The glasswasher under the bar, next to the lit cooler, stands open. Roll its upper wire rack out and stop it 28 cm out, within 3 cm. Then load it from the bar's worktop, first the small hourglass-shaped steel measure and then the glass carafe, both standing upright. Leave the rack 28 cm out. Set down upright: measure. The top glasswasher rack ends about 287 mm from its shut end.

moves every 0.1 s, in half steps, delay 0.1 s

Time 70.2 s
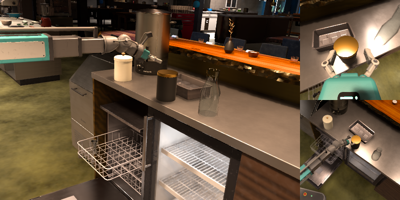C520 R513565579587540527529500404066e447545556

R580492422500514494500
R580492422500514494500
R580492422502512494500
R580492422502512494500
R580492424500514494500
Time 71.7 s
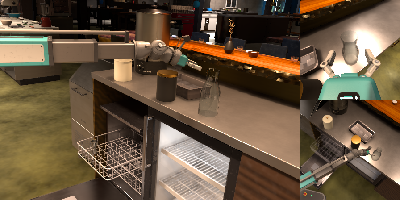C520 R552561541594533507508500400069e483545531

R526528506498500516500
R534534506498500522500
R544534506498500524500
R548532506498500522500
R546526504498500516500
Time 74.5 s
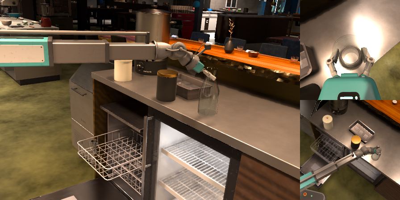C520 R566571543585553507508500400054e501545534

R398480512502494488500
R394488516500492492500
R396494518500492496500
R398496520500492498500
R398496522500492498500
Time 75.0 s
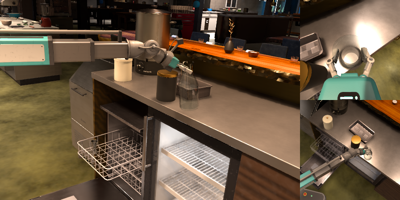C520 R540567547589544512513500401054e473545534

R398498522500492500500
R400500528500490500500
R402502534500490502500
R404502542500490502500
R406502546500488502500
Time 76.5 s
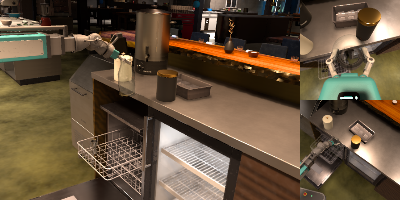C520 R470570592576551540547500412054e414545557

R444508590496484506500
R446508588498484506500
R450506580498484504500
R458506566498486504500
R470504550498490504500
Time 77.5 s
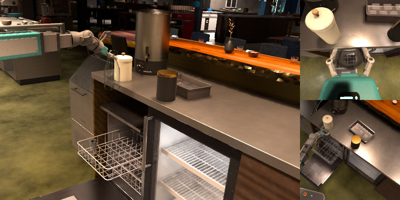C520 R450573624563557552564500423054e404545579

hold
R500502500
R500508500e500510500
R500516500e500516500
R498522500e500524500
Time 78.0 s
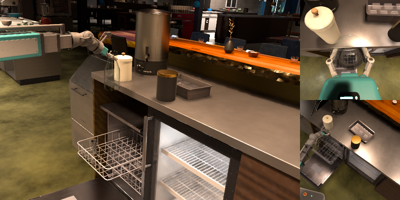C520 R451575624563557552564500423054e404546579

R498528500e500530500
R500536500e500536500
R500542500e502542500
R500548498e502544500
R500552498e502544502
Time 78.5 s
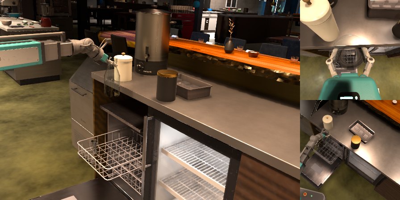C520 R450584624563557552564500423054e404555579

R500554500e504544502
R500556500e502544504
R498554500e502544502
R500550500e500544500
R500550500e500544500
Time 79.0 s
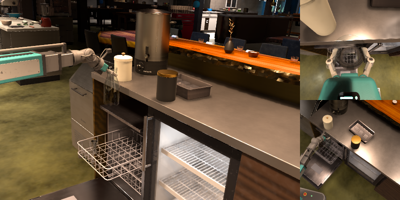C520 R450597624562559552564500423054e404567580

R500550498e500544500
R498550498e500544500
R498550500e500544500
R500550500e500544502
R500552500e502544502
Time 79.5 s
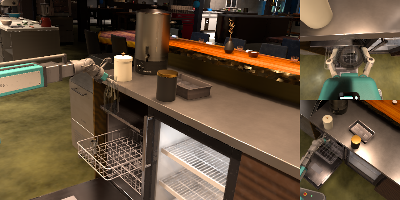C520 R450610624562559552564500423054e404580580

R500552500e502544500
R500552500e502544500
R500550498e500544500
R500550498e500544500
R498550500e500544500
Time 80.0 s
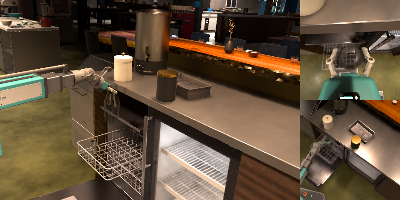C520 R451622624562559552564500423054e404592580

R500552500e500544502
R500552500e502544502
R500548500e500544500
R498548500e500544500
R498552498e500544500
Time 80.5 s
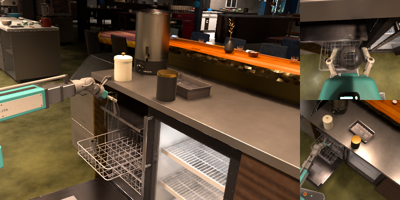C520 R450635624563558552564500423054e404605580

R500552498502500498500e502544500
R500550500e502544502
R500552500e500544502
R500550500e500544500
R500548500e500544500
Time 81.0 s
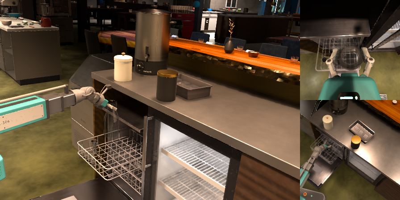C520 R450647624562559552564500423054e404617580

R500548500e500544500
R500550500e500544500
R500550500e500544500
R498550498e500544500
R498550498e500544500
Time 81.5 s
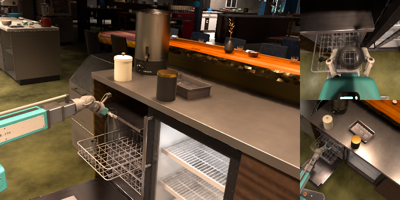C520 R451660624562559552564500423054e404630580

R500548500e500544500
R500542500e498544500
R500536500e496542498
R500528500e498532498
R500518500e500520500
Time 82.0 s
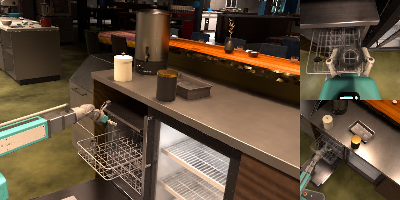C520 R451672624563557552564500423054e404643579

R498510498e500512500
R498504498e500506500
Re500502500
R500500500
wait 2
R500502500
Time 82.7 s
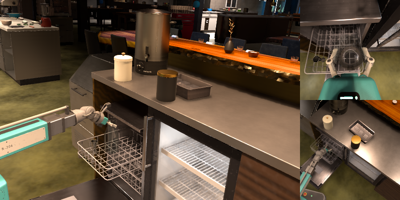C520 R450673624563558552564500423054e404645579

R500510500e500512500
R500524500e500524500
R500536500e500536500
R500548500e502542502
R500556498e502544502
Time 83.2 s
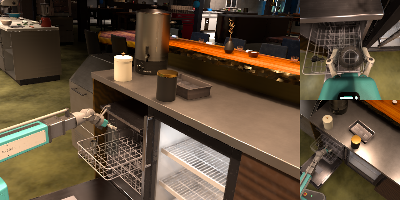C520 R450678624563557552564500423054e404650579

R500554498e502544502
R500552500e500544502
R500550500e500544502
R500550500e500544500
R498550500e500544500
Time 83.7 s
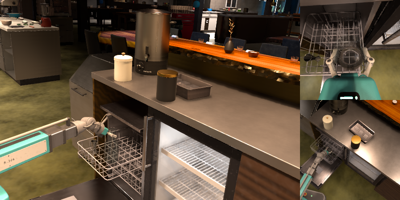C520 R451691624562559552564500423054e404662580

R498550500e500544500
R500550500e500544500
R500546500e500544500
R500536500e496542496
R500520498e498526498
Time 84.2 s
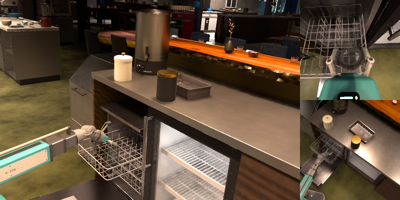C520 R450703624562559552564500423054e404675580

hold
hold
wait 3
R498500500
R500502500
R500506500
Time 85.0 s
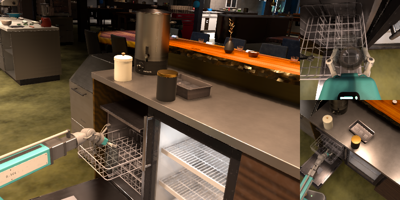C520 R450706624563557552564500423054e404678579

R500508500
R498508500
R500506500
R500506500e500508500
R500506500e500508500
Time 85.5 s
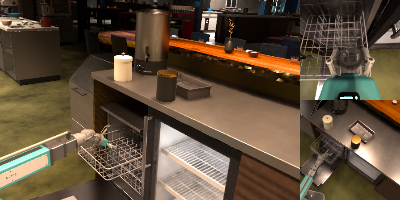C520 R450708624563558552564500423054e404680579

R500498500e500498500
hold
hold
hold
hold
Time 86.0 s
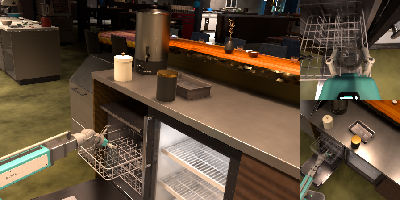C520 R450708624563557552564500423054e404680579

R500500500500500500516
hold
hold
hold
hold
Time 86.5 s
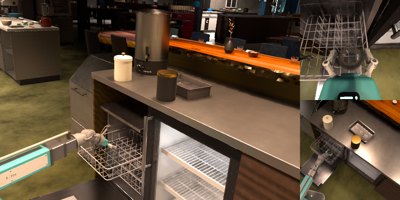C520 R451708624563558552564500423067e404680579

hold
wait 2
R500496500
R500486500e500488500
R500472498e500474500
R500460498e498462498
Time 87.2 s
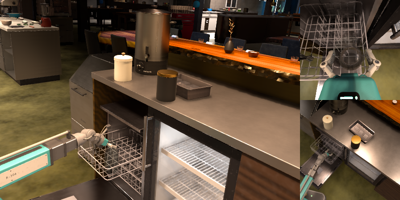C520 R451707624563557552564500423070e404679579

R500448500e498456498
R500442500e496456498
R500444500e496456498
R500448500e500456500
R500450500e500456500
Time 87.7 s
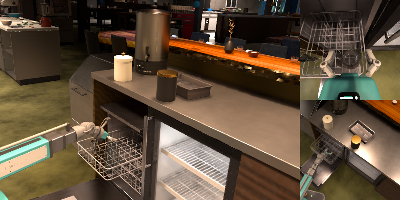C520 R451694624564556553564500423070e404667579

R500450500e500456500
R500448500e500456500
R500448500e498456500
R500448500e500456500
R500456500e502456502
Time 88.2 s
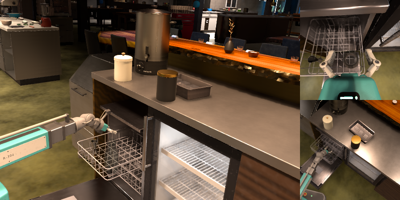C520 R450682624564556553564500423070e404654579

R500470500e504464504
R500486500e502482502
hold
hold
hold
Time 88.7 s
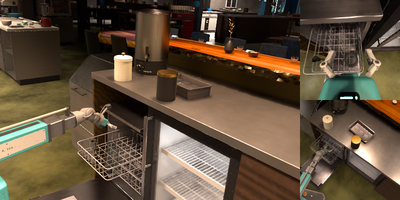C520 R450675624563557552564500423070e404647579

hold
hold
hold
hold
hold
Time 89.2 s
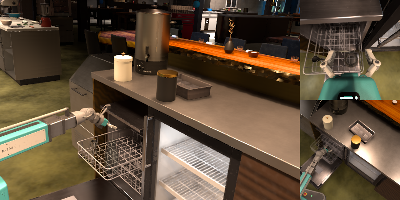C520 R450675624563557552564500423070e404647579

hold
hold
hold
hold
hold
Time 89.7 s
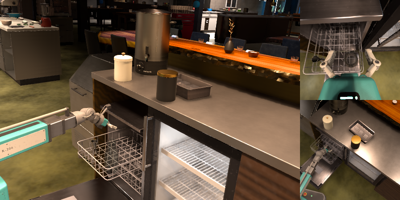C520 R450675624563557552564500423070e404647579

done
